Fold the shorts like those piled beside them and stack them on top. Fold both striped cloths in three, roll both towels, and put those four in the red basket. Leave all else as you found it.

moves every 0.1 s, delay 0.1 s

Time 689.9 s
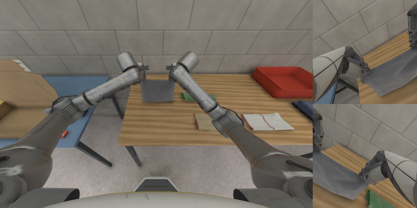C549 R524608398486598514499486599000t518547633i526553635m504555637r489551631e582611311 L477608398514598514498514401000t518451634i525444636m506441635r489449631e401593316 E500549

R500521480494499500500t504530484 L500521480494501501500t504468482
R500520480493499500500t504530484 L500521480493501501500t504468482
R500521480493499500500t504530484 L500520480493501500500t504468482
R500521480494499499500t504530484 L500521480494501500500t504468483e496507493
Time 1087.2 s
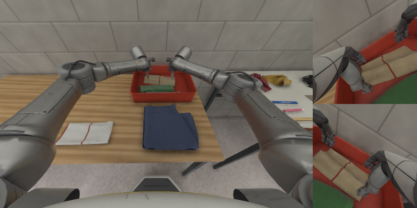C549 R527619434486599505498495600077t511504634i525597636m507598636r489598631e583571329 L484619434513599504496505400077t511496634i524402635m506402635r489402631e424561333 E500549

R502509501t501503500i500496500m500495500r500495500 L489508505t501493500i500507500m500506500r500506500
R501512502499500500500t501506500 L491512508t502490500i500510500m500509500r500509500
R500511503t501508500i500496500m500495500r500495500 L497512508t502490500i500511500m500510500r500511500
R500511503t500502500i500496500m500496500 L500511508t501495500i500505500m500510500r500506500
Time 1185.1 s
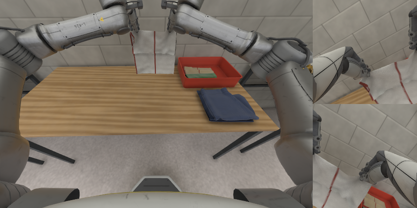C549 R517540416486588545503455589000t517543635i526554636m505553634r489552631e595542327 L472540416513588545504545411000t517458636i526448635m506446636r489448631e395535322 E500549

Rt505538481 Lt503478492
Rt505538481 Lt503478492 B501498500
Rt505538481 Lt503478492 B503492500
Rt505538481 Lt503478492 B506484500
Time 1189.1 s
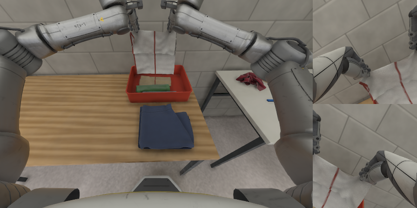C549 R517540416486588545503455589000t517543635i526554636m505553634r489552631e595542328 L472540416513588545504545411000t517458636i526448635m506446636r489448631e395535322 E500549

Rt505538481 Lt503478492
Rt505538481 Lt503478492
Rt505538481 Lt503478492
Rt505538481 Lt503478492
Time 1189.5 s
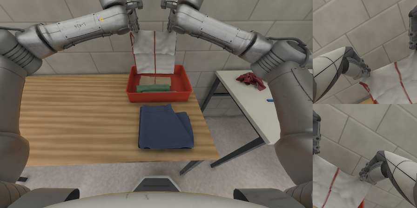C549 R517540416486588545503455589000t517543635i526554636m505553634r489552631e595542327 L472540416513588545504545411000t517458636i526448635m506446636r489448631e395535322 E500549

Rt505538481 Lt503478492
Rt505538481 Lt503478492
Rt505538481 Lt503478492
Rt505538481 Lt503478492
Rt505538481 Lt503478492
Rt505538481 Lt503478492
R500502499t505538481 L500502499t503478492
R500510499t505538481 L500510499t503478492
R500516499499500500500t505538481 L500516498499500500500t503478492
R500518499t505538481 L500518499t503478492
R501518498499499500500t505538481 L500518499499500500500t503478492
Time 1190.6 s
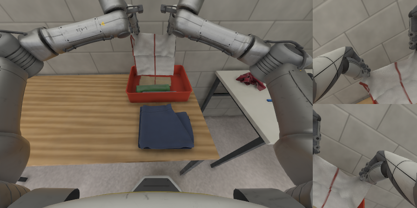C549 R517544416486588545503455589000t517543635i526554636m505553634r489552631e595545328 L472544416513588545504545411000t517458636i526448635m506446636r489448631e394537322 E500549

R501519498t505538481 L501518498499500500500t503478492
R501518499499500500500t505538481 L501518498t503478492
R500518499499500500500t505538481 L501519498499501500500t503478492
R500518499t505538481 L500518499t503478492
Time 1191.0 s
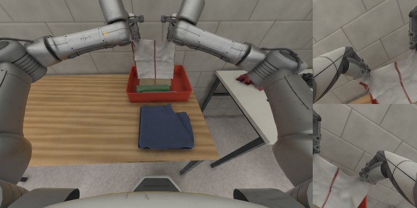C549 R517552416486589543503457590000t517543635i526554636m505553634r489552631e596549327 L472552416513589544504543410000t517458636i526448635m506446636r489448631e394542322 E500549

R500518499499499500500t505538481e501510499 L500518499499500500500t503478492e499508500
R500517499t505538481e501509499 L500517499t503478492
R500514499t505538481e500506500 L500514499t503478492
R500512499t505538481e499509500 L500512499t503478492
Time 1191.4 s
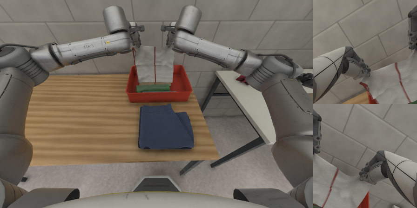C549 R517560416486590542502458591000t517543635i526554636m505553634r489552631e597553327 L472560416514590542503542409000t517458636i526448635m506446636r489448631e393545322 E500549

R500512500t505538481e499508500 L500512500t503478492
R500510501t505538481e497508501 L500510501t503478492
R500509503t505538481 L500509503t503478492
R500507505t505538481 L500507505t503478492
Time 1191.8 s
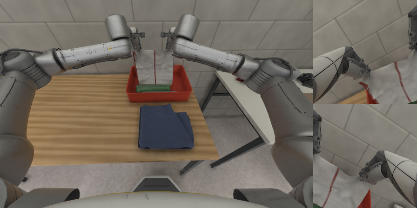C549 R517565417486590542502458591000t517543635i526554636m505553634r489552631e597556326 L472565416513590542503542409000t517458636i526448635m506446636r489448631e393548322 E500549

R500507506t505538481 L500507506t503478492
R501506507t505538481 L500506507t503478492
R501505507t505538481 L500505508t503478492
R500504508t505538481 L501503508t503478492
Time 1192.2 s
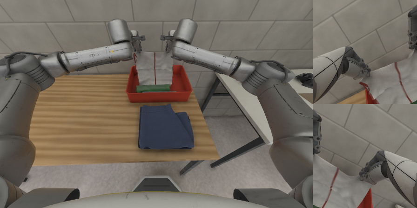C549 R517569420485590542502458591000t517543635i526554636m505553634r489552631e596558327 L472569419513590542503542409000t517458636i526448635m506446636r489448631e394550323 E500549

R500504508t505538481 L500503508t503478492
R500504508t505538481 L500504508t503478492
R500504508t505538481 L500505508t503478492
R500504509t505538481 L500505508t503478492
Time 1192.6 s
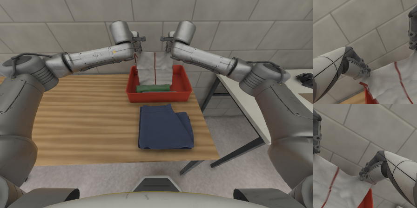C549 R517571423486590542502458591000t517543635i526554636m505553634r489552631e594560328 L472571423514590542503542409000t517458636i526448635m506446636r489448631e396552324 E500549

R501505509t505538481 L500505509t503478492
R500505508t505538481 L501505509t503478492
R500506507t505538481 L500506508t503478492
R500507507t505538481 L500507507t503478492
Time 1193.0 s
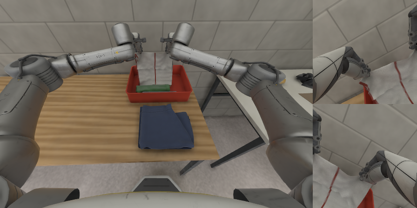C549 R517573427485590542502458591000t517543635i526554636m505553634r489552631e592561328 L472573427514590542503542409000t517458636i526448635m506446636r489448631e398553325 E500549

R500507507t505538481 L500507507t503478492
R500507507t505538481 L500507507t503478492
R500507507t505538481 L500507507t503478492
R500507507t505538481e493502502 L500507506t503478492
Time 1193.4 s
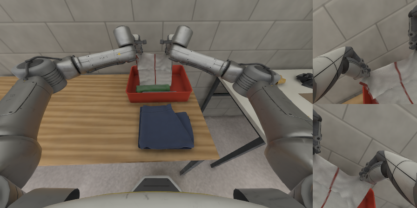C549 R517577431485590542502458591000t517543635i526554636m505553634r489552631e590562329 L472577431514590542503542409000t517458636i526448635m506446636r489448631e400555326 E500549

R500506507t505538481 L500507507t503478492
R501506507t505538481 L500507507t503478492
R500507507t505538481 L500506507t503478492
R501506506t505538481 L500505505t503478492
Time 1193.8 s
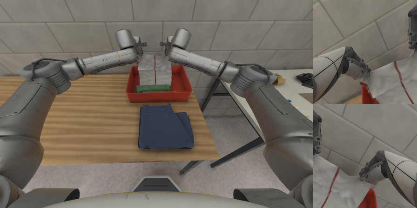C549 R517580435485590542502458591000t517543635i526554636m505553634r489552631e588563329 L472580434514590542503542409000t517458636i526448635m506446636r489448631e403558327 E500549

Rt505538481 Lt503478492
R500500499t505538481 Lt503478492
Rt505538481 Lt503478492
Rt505538481 Lt503478492
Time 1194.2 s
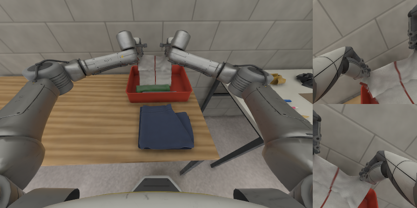C549 R517582436485590542502458591000t517543635i526554636m505553634r489552631e587564329 L472582436513590542503542409000t517458636i526448635m506446636r489448631e404559327 E500549

Rt505538481 L500499499t503478492
Rt505538481 Lt503478492
Rt505538481 Lt503478492
Rt505538481 Lt503478492
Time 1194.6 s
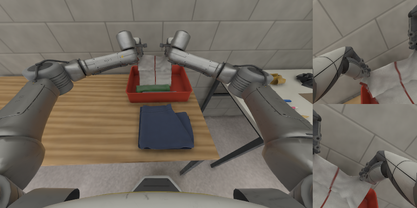C549 R517582436485590542502458591000t517543635i526554636m505553634r489552631e587564330 L472582436514590542503542409000t517458636i526448635m506446636r489448631e404559327 E500549

Rt505538481 Lt503478492
Rt505538481 Lt503478492
Rt505538481 L500499499t503478492
R500502502t505538481 L500502502t503478492
R500506506t505538481 L500506506t503478492
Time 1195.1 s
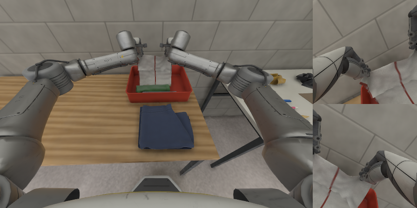C549 R517582436485590542502458591000t517543635i526554636m505553634r489552631e587564330 L472582436514590542503542409000t517458636i526448635m506446636r489448631e404559327 E500549

R500509508t505538481 L500509508t503478492e510503504
R501509508501500500500t505538481 L500509509t503478492
R500508508t505538481 L500508508t503478492
R500508508t505538481 L500508508501500500500t503478492
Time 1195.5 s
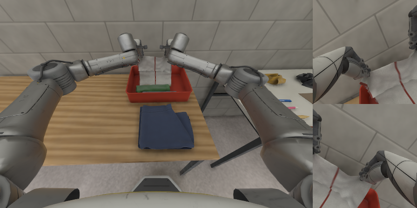C549 R517586440486590542502458591000t517543635i526554636m505553634r489552631e584566330 L472586440514590542503542409000t517458636i526448635m506446636r489448631e406559328 E500549

R500508508t505538481 L500508508t503478492
R501509508501501500500t505538481 L500509508t503478492
R500509508t505538481 L500509508t503478492
R500509508t505538481 L500509508t503478492
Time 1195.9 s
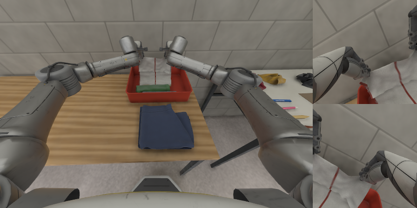C549 R517590444486589543502457590000t517543635i526554636m505553634r489552631e581568331 L472590444514589543503542410000t517458636i526448635m506446636r489448631e409562329 E500549

R500508508t505538481 L500508508501500500500t503478492
R500508508t505538481 L500508508t503478492
R501508508501500500500t505538481 L500508508t503478492
R501508508t505538481 L500508508t503478492
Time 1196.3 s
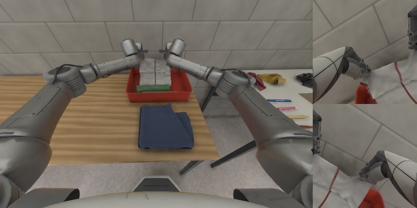C549 R517594448486589543502457590000t517543635i526554636m505553634r489552631e577569331 L472594448514589543503543410000t517458636i526448635m506446636r489448631e413564330 E500549

R500508506t505538481 L501508505t503478492
R500506503t505538481 L500507503t503478492
R500506501t505538481 L500505501t503478492
R500506500t505538481 L500505501t503478492
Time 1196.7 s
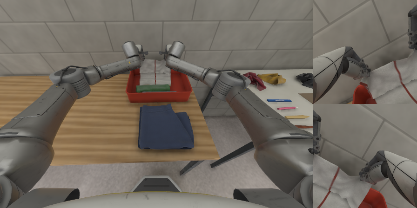C549 R517597451486589543502457590000t517543635i526554636m505553634r489552631e573571331 L472597451514589543503543410000t517458636i526448635m506446636r489448631e417566330 E500549

R500506500t505538481 L500505500501500500500t503478492
R500505500t505538481 L500506500t503478492
R500506500t505538481e493501500 L500506500t503478492
R500507498t505538481e495502500 L500507498t503478492
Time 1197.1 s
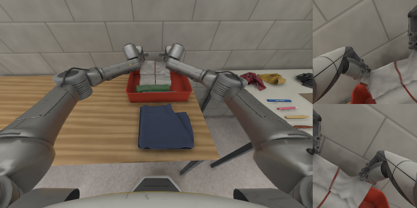C549 R517600452486589543502457590000t517543635i526554636m505553634r489552631e572572331 L472600452513589544503544410000t517458636i526448635m506446636r489448631e418568330 E500549

R501507497t505538481 L500508496t503478492
R501507496t505538481 L500508496t503478492
R500506494t505538481 L500506495t503478492e502502500
R500505492t505538481 L501504492t503478492
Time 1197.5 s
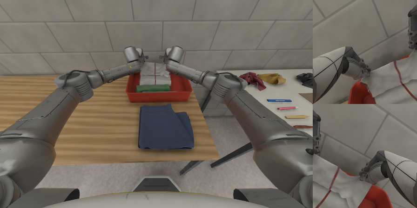C549 R517603451486589543502456590000t517543635i526554636m505553634r489552631e572573331 L472604451513589544503544410000t517458636i526448635m506446636r489448631e418570330 E500549

R501504491499500500500t505538481 L500503490499500500500t503478492
R500503490t505538481 L500503490t503478492
R500503490t505538481 L500503491499500500500t503478492
R500503490499500500500t505538481 L500504491499500500500t503478492
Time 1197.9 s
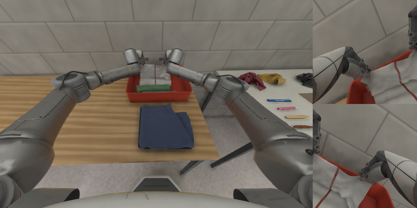C549 R517606448486589543502457590000t517543635i526554636m505553634r489552631e575575330 L472605448514589543503543410000t517458636i526448635m506446636r489448631e415571329 E500549

R500504491t505538481 L500504491t503478492
R501505491499499500500t505538481 L500505490499500500500t503478492
R500506491499499500500t505538481 L500506491t503478492
R501506491t505538481 L500506491499500500500t503478492
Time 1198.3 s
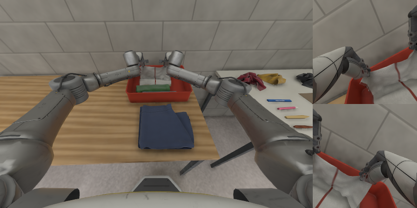C549 R517608445486590541502458591000t517543635i526554636m505553634r489552631e578577329 L472608444513590542503542409000t517458636i526448635m506446636r489448631e413572328 E500549

R500506490499500500500t505538481 L500506491499501500500t503478492
R500506491t505538481 L500506491t503478492
R500504493t505538481 L501504493499500500500t503478492
Rt505538481 Lt503478492
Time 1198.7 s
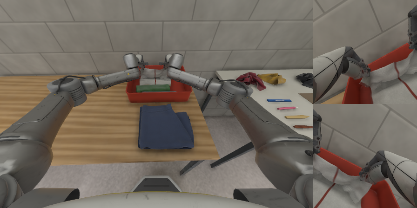C549 R517611442486590541502459591000t517543635i526554636m505553634r489552631e580579328 L472611441514590541503541409000t517458636i526448635m506446636r489448631e410574327 E500549

Rt505538481 Lt503478492
Rt505538481 Lt503478492
Rt505538481 Lt503478492
Rt505538481 Lt503478492
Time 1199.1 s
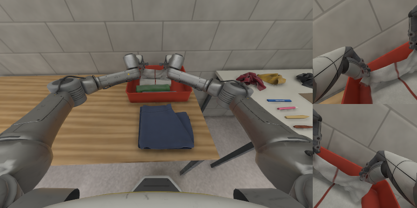C549 R517611441486590540502459591000t517543635i526554636m505553634r489552631e580580328 L472611441514591540503540408000t517458636i526448635m506446636r489448631e410574327 E500549

Rt505538481 Lt503478492
R500498499t505538481 Lt503478492
R500496501501499500500t505538481 L500496500501501500500t503478492
R500493504502497500500t505538481 L500493503502502500500t503478492
R501491506502496501500t505538481 L499491505503503500500t503478492
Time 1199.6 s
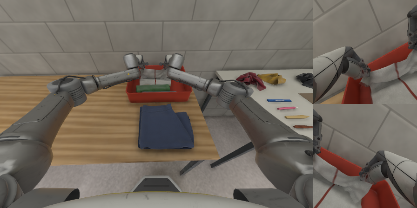C549 R517610442485590541501459591000t517543635i526554636m505553634r489552631e580580328 L472610441514590541502541409000t517458636i526448635m506446636r489448631e410574327 E500549

R501490507502495501500t505538481 L500490505503503500500t503478492
R501490507503495500500t505538481 L499490505503503499500t503478492
R501490506503495500500t505538481 L500490504503503499500t503478492
R500492506503496500500t505538481 L499491505503503500500t503478492
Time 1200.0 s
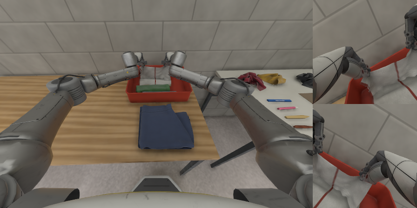C549 R517607445482589543495456590000t517543635i526554636m505553634r489552631e580578328 L472607444516589543499544410000t517458636i526448635m506446636r489448631e410573327 E500549

R501492507502495501500t505538481 L500492506502503500500t503478492
R500493508502495501500t505538481 L500493506502503499500t503478492
R501492508503495501500t505538481 L500493506503503499500t503478492
R500493507503495501500t505538481 L499493506503503500500t503478492
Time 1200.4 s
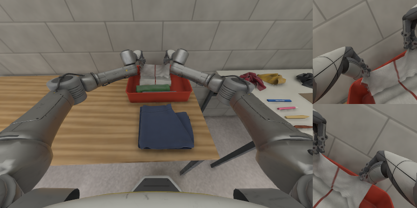C549 R517604449478587544489453588000t517543635i526554636m505553634r489552631e579575329 L472604447519587545495547412000t517458636i526448635m506446636r489448631e411572328 E500549

R501493508503495501500t505538481 L500493506503504500500t503478492
R501493508502495500500t505538481 L500493506503504500500t503478492
R500493507502495500500t505538481 L500493505503503499500t503478492
R500494504502497501500t505538481 L499494503t503478492
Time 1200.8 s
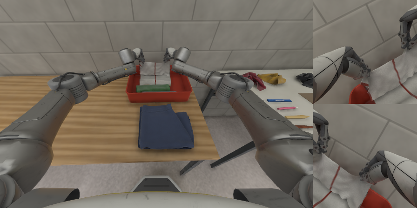C549 R517602453475586545483450585000t517543635i526554636m505553634r489552631e577573330 L472602451521585548490550414000t517458636i526448635m506446636r489448631e412572328 E500549

Rt505538481 L500497500t503478492
Rt505538481 Lt503478492
R500499498t505538481 Lt503478492
Rt505538481 Lt503478492
Rt505538481 Lt503478492
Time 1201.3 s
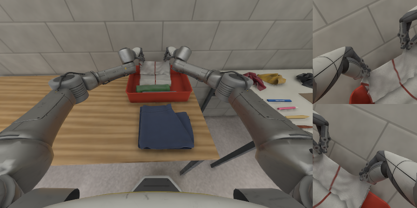C549 R517601454473585546482449584000t517543635i526554636m505553634r489552631e576572331 L472601451522585548490551415000t517458636i526448635m506446636r489448631e413572328 E500549

Rt505538481 Lt503478492
Rt505538481 Lt503478492
R501501499t505538481 L500501499t503478492
R500504500t505538481 L500504500t503478492
R500505501t505538481 L500506500t503478492
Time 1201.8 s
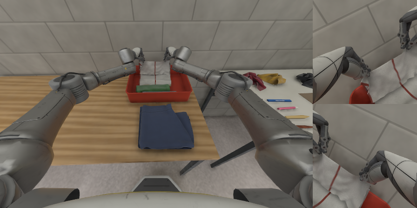C549 R517601455473585546482449584000t517543635i526554636m505553634r489552631e576572331 L472601452522585548490551415000t517458636i526448635m506446636r489448631e413572328 E500549

R500505501t505538481 L500506500500501500500t503478492
R501505501t505538481 L500506500t503478492
R500505500t505538481 L500506500t503478492
R500505499t505538481 L501506498t503478492
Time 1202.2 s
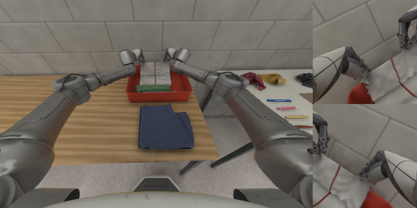C549 R517604456473585546482449584000t517543635i526554636m505553634r489552631e573573331 L472604452522585548490551415000t517458636i526448635m506446636r489448631e414573328 E500549

R500504498t505538481 L501505497t503478492
R500504497t505538481 L500504497t503478492
R500504496t505538481 L500503497t503478492
R500504496t505538481 L500503496t503478492
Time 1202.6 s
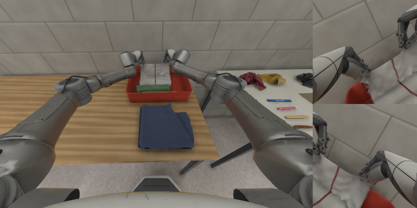C549 R517606456473585546482449584000t517543635i526554636m505553634r489552631e572574331 L472607452522585548490551415000t517458636i526448635m506446636r489448631e415575328 E500549

R500504496t505538481 L500503496t503478492
R500503496t505538481 L500502497t503478492
Rt505538481 Lt503478492
Rt505538481 Lt503478492
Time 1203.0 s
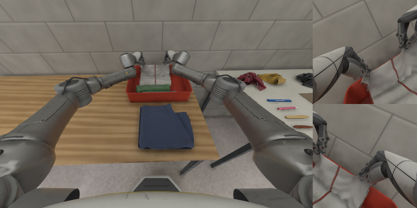C549 R517608456473585546482449584000t517543635i526554636m505553634r489552631e572576331 L472608451522585548490551415000t517458636i526448635m506446636r489448631e415577327 E500549

Rt505538481 Lt503478492
Rt505538481 Lt503478492
Rt505538481 Lt503478492
Rt505538481 Lt503478492
R500499497t505538481 Lt503478492
Rt505538481 Lt503478492
R501499497t505538481 Lt503478492
Rt505538481 Lt503478492
Rt505538481 Lt503478492
Rt505538481 Lt503478492
Rt505538481 Lt503478492
R500500493500500499500t505538481 L500500495t503478492
